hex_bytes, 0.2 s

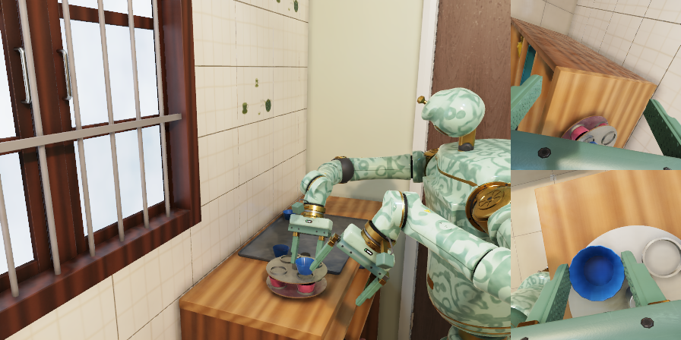R 130 506 1048, -18 89 -41, -91 0 41, 54. L 172 445 820, -54 82 15, -79 -57 22, 110. Base. Camera 609, 0 23 97, 100 1 0

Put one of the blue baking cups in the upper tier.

7D87F385D800800800878800800800800800800000800800800
